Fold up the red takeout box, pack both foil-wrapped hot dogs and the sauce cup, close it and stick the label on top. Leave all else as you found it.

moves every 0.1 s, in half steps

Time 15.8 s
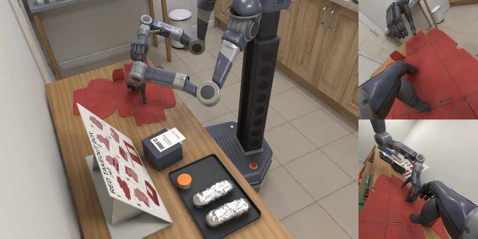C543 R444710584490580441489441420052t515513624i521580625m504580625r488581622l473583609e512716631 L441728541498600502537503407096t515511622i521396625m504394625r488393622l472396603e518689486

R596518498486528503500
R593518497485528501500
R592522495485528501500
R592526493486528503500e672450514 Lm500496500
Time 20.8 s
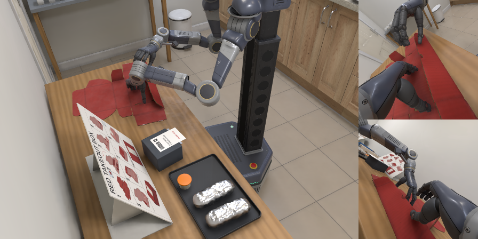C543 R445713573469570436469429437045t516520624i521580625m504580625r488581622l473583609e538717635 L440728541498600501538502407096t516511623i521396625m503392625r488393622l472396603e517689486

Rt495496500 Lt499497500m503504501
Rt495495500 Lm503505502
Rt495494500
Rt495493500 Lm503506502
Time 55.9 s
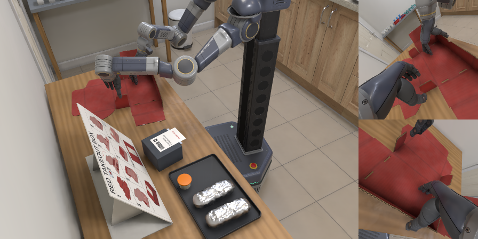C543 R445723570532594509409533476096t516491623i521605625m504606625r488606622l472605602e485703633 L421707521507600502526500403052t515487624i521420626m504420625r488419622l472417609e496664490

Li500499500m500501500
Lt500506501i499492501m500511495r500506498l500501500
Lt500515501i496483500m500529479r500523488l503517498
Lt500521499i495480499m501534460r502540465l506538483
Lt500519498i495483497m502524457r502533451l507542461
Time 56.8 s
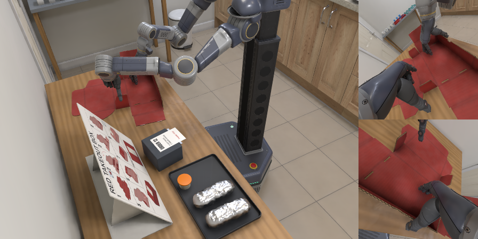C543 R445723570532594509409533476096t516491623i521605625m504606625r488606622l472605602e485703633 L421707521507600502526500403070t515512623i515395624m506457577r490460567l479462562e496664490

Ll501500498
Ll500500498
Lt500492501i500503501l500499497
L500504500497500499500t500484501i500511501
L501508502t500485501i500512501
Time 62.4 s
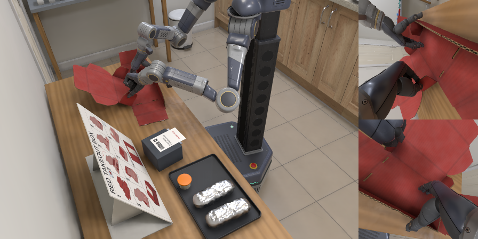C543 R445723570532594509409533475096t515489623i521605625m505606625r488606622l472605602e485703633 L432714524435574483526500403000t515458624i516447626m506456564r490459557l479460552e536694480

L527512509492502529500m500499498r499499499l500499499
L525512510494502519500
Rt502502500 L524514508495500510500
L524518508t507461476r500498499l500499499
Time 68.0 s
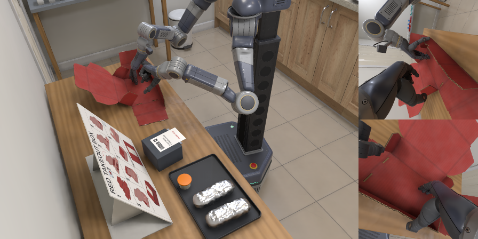C543 R445723569532595508409533475096t515492623i521605625m504606626r488606622l472605602e485703633 L451705526435576496525516404033t515486624i515419625m506456573r490459564l479461558e553701484

Rt501500501 L539494500527506481500
Rm499514498 L540494500527506481500r500501501l500500501e522498500
L539494500529508480500r500501501
Rm499514497 L538496498527508481500
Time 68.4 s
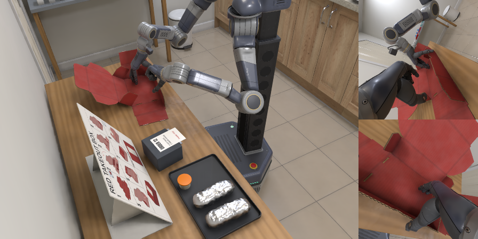C543 R445723569532595508409533475096t515490623i521605625m504606626r488606622l472605602e485703633 L460703526446583516523533408034t515487624i515419625m506456574r490460566l479461559e558701485

Rt500502500 L536498499527508481500
L532500501527506481500
L529504502527506481500
L527506503527508481500
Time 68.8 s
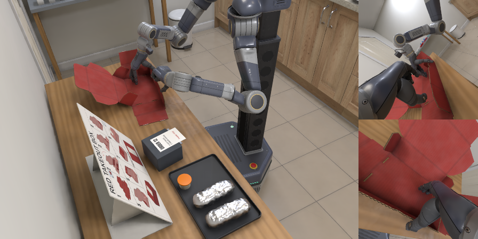C543 R445723569532595508409533475096t515491623i521605625m504606625r488606622l472605602e485703633 L468703527459584536524548416034t515487624i515419625m506456574r490460566l479461559e561703487

L525508503527508481500
L523510504527508481500
L523512504527508481500e507506508
L521516505525506482500e508506510
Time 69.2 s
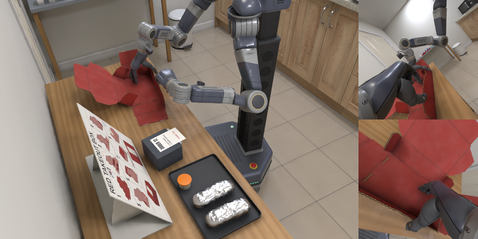C543 R445723569532595509409533475096t515491623i521605625m504606625r488606622l472605602e485703633 L474706528473578556527562426034t515487624i515419625m506456574r490460566l479461559e562705490

L504544511517504487500e503512520
L489568517e497516525
L488550513
hold
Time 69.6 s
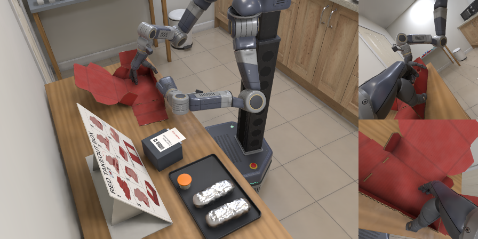C543 R445723569532595509409533475096t515491623i521605625m504606625r488606622l472605602e485703633 L473716531476576560528565429034t515487624i515419625m506456574r490460566l479461559e562708494

hold
hold
hold
hold
Rm498514497 L499498503
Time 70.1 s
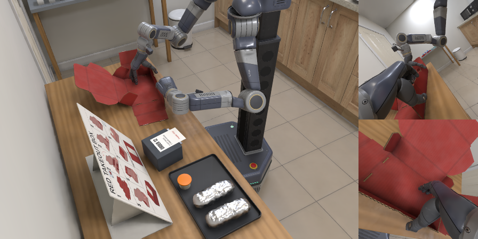C543 R445723569532595509409533475096t515491623i521605625m504606625r488606622l472605602e485703633 L473715531476577560528564429034t515487624i515419625m506456574r490460566l479461559e562707494

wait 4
Rm499514497
hold
hold
Rt501501500
hold
L487502494
L472502483
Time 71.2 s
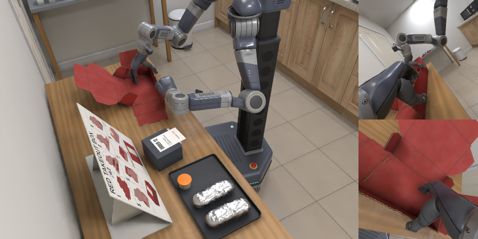C543 R445723569532594509409533475096t516491623i521605625m504607625r488606622l472605602e485703633 L472715530476577560528564429034t515487624i515419625m506456574r490460566l479461559e561707493

L462500480500498500500
L460500485
L459500494
L456498502
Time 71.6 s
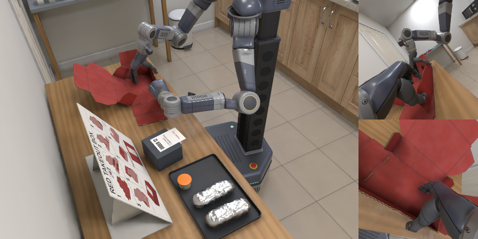C543 R445723569532594509409533475096t516491623i521605625m504607625r488606622l472605602e485703633 L464715527476576560529564429034t517486624i515419625m506456574r490460566l479461559e554704488

Rt499498501 L455500511t498500500e463484482
Rt499497501 L456500519
Rt499497500m499512498 L464500529t497500500
L469500535
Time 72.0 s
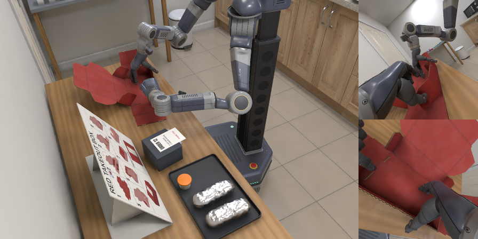C543 R445723569532594509409533475096t515486622i521605625m504608624r488606622l472605602e485703633 L455715530476577560529564429035t516488624i515419625m506456574r490460566l479461559e546701486

L476500539
Rt500503501m499511499 L486500542
L495500543t499498500
Rt500504502 L501500542e500506506
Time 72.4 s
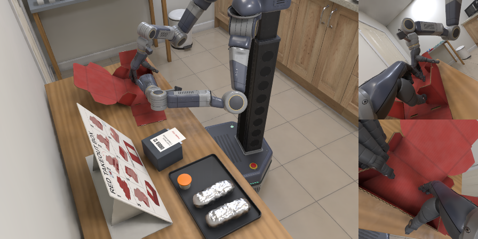C543 R445723569532594509409533475096t515485622i521605625m504608625r488606622l472605602e485703633 L451715538476577560529564429035t514488624i515419625m506456574r490460566l479461559e543702488

Rt500505502 L507500540
Rm499510499 L513500534t500498500
Rt500504501 L516500530t501498500
L518500525t501498500
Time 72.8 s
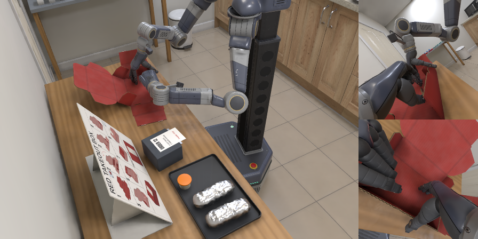C543 R445723569532594508409533475096t515488623i521605625m504607625r488606622l472605602e485703633 L454715546476577559529564429034t513487624i515419625m506456574r490460566l479461559e545704490

Rm500510499 L513500517t502498500
L505500507
hold
Rt499501501m500509499 Lt503498501
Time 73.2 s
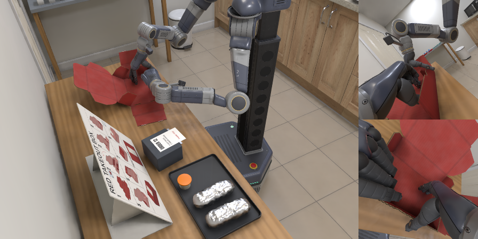C543 R445723569531595508409532475096t515489623i521605625m504607626r488606622l472605602e485703633 L455715548476577560529564429034t513486624i515419625m506456574r490460566l479461559e547705491

hold
hold
Rm499509498
L496500495
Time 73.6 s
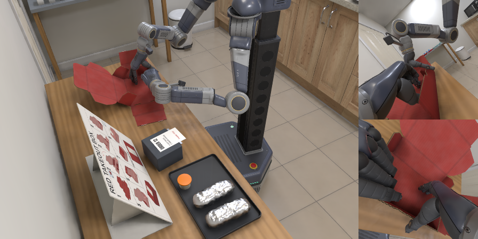C543 R445723569531595508409532476096t515487623i521605625m504607625r488606622l472605602e485703633 L455715548476576560529564429033t515486625i515419625m506456574r490460566l479461559e547705491

Rt500504501 L483500472t503499500
L475498452t502500499
Rm499508499 L480498441t501501499
L491488442t500508499i500494500e492478473
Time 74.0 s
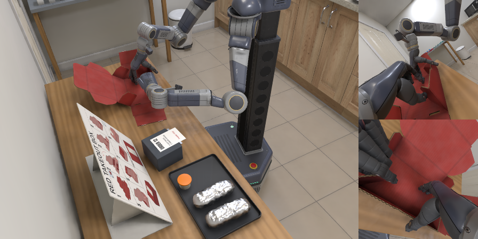C543 R445723569532594508409533475096t515489623i521605625m504607625r488606622l472605602e485703633 L452715538476576560529564429032t517485624i515419625m506456574r490460566l479461559e543703488

L505466447t499516500i500486500
Rt500503501m500508500 L516448451t499522500i500480500
L519442454t499521499i501483499
L519454459500496494500i500489498
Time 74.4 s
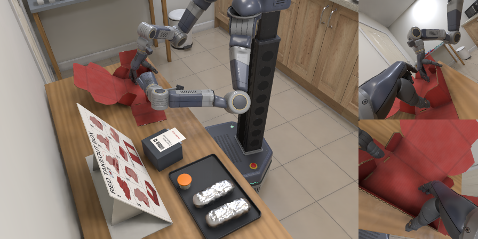C543 R445723569532595508409533475096t515489623i521605625m504607625r488606622l472605602e485703633 L454705527475576560529565429064t515507624i515399625m506456574r490460566l479461559e545698482

L516484468503484480500e525490486
Rm500507500 L513506478506474466500
L511512483507472461500i500499500
L510508486507470461500
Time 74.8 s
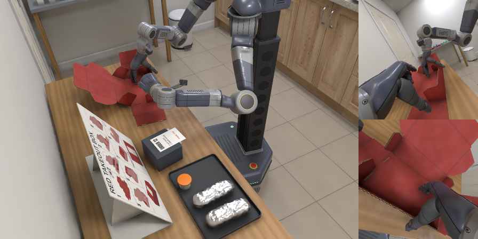C543 R445723569531595508409533476096t515490623i521605625m504607625r488606622l472605602e485703633 L458704521483579559553558438072t515512623i515395624m506456574r490460566l479461559e551697480

Rm499507499 L508506486504470460500
L506504487504470460500e522488485
Rt500502500 L504502488507470461500e519484482
L502500489507470461500e514482482
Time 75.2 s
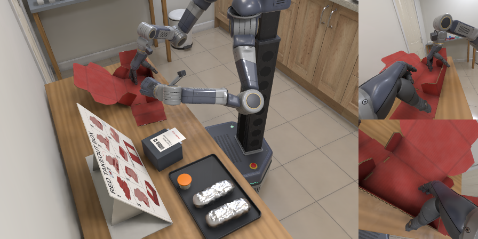C543 R445723569532595508409533475096t515490623i521605625m504607625r488606622l472605602e485703633 L460705518493579560581540457071t515512623i515396624m506456574r490460566l479461559e557695478

L500498489505470462500e509478479
L498496490505470462500e504474477
L495496493507472461500e497470475
Rt499501500 L491494493507470461500
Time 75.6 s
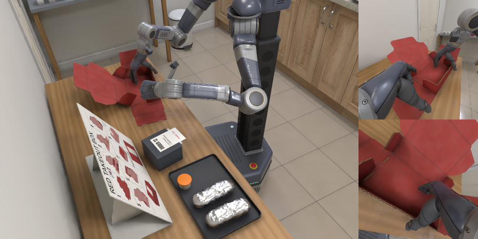C543 R445723569531595508409533475096t516491623i521605625m504607625r488606622l472605602e485703633 L460705515502577564596515478071t515512623i515396624m506456574r490460566l479461559e558690473

L486492492507470461500
Rm500507500 L485492493507470461500
Rt500501500 L482492492505470462500
L478492491504470460500
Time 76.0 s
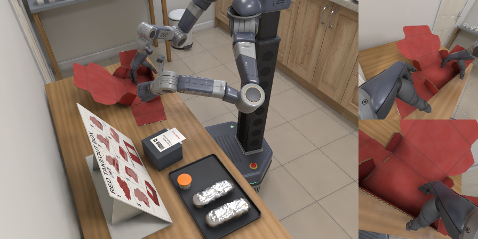C543 R445723569531595508409532475096t515491623i521605625m504607625r488606622l472605602e485703633 L457703513510572569599486501071t515512623i515396624m506456574r490460566l479461559e553682468

L475490490507470461500e458450475
L473492491507470461500
Rm499507500 L469492490507470461500
L471492492505474468500
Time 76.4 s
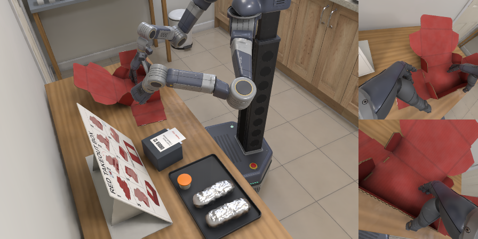C543 R445723569531595508409532476096t516491623i521605625m504606625r488606622l472605602e485703633 L451701511514564575588457521071t515512623i515396624m506456574r490460566l479461559e543672463

L484496497502486482500
hold
hold
hold
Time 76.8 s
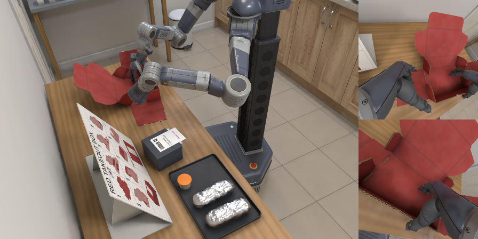C543 R445723569531595508409532475096t515491623i521605625m504606625r488606622l472605602e485703633 L449700510514562577583450525071t515512623i515396624m506456574r490460566l479461559e540670463

hold
hold
L501502502
hold
hold
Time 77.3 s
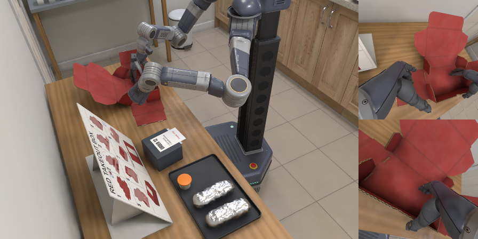C543 R445723569531595508409532475096t515491623i521605625m504606625r488606622l472605602e485703633 L449701510514563577583450525071t515512623i515396624m506456574r490460566l479461559e540670463

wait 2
Lt500503499i501494498m500499505r500500501
Lt499511495i503486493m499490521r499500512l500501504
Lt500518490i504479488m497456540r497477541l499493529
Lt501520486i505480486m498423531r496434546l494460545
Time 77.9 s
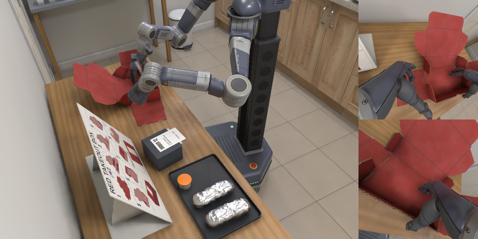C543 R445723569531595508409532475096t515491623i521605625m504606625r488606622l472605602e485703633 L449701510514563577583450525096t515526616i519382618m505435607r489453594l479462576e540670463

Lt501514488m501423511r497417528l489422526
Lm499451494r500435502l488422498
Lt498502497i501497495m500482493r502470491l495450479
Lr501486492l502485488
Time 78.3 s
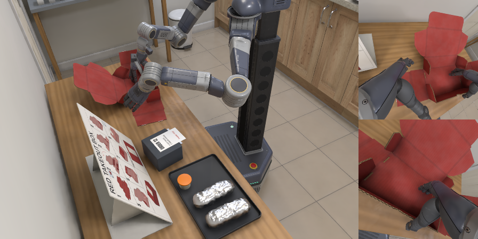C543 R445723569531595508409532475096t515491623i521605625m504606625r488606622l472605602e485703633 L449701510514563577583450525096t515536607i521371608m504370609r488376608l468378587e540670463

Lt500500499l503496496
Ll501498498
hold
Rm500507499 Ll500499498
Ll500499499
hold
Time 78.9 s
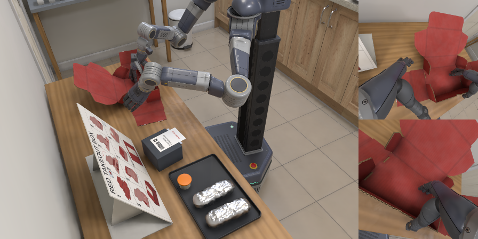C543 R445723569531595508409532475096t515491623i521605625m504607625r488606622l472605602e485703633 L449701510514563577583450525096t516536606i521371607m504370608r488370604l470376585e540670463

hold
hold
hold
L481534512500502500500
Rm500506500 L460566524
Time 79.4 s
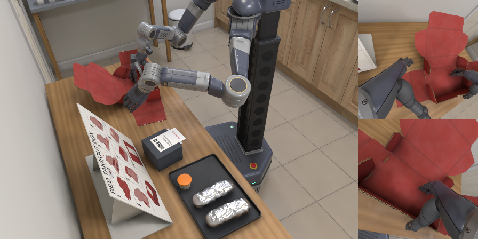C543 R445723569531595508409533476096t515491623i521605625m504607625r488606622l472605602e485703633 L449701510514563577583450525096t516536606i521371607m504370608r488370604l469375583e539671464

Rt500501500 L452574537500502500500e454526526
L455564545500502500500e453516524
L467540555
L480518559
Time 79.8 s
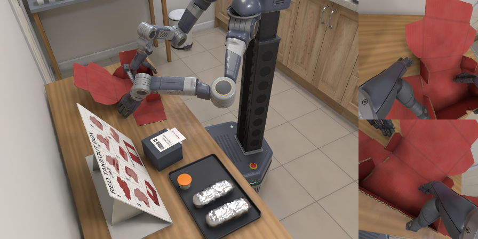C543 R445723569531595508409532476096t516491623i521605625m504606625r488606622l472605602e485703633 L438717520516562577583450523096t516536606i521371607m504370608r488370604l469375583e529676469

Rm499507500 L488504554
L492500541
L499496526503498503500
Rm499506501 L508492516507496506500
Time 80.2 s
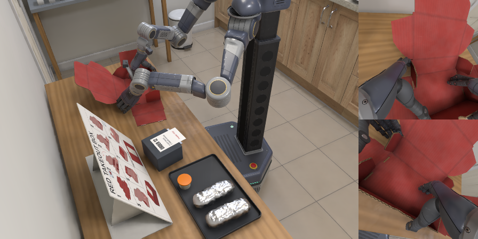C543 R445723569531595508409532476096t516491623i521605625m504606625r488606622l472605602e485703633 L436717528514562577583450524096t516536606i519369605m504370608r488369604l469375583e526677471

L518488514510494509500i502502502
L523488515511494513500i503502503e542522497
Rm500507500 L522494513511496517500i503503504e547528499
L522498513510496520500i503504504
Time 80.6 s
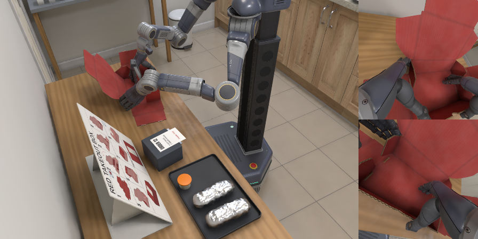C543 R445723569531595508409532475096t516491623i521605625m504606626r488606622l472605602e485703633 L440715530504557582586457526096t516536606i520367605m504370608r488369604l469375583e535682470

L525502514506498521500i503505504
Rm500507499 L525506514503500525500i503506504
L524508512502500527500i503506504
L521510511502500527500i503506504
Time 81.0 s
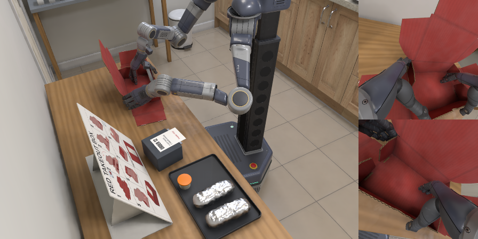C543 R445723569531595508409532476096t516491623i521605625m504606626r488606622l472605602e485703633 L444716531491555583592473528096t516536606i521369606m504369608r487369604l469375583e548691474

Rm500507499 L519510510499502526500
L514510508496504523500i503505504
L509512507493502522500
L507512506494502519500
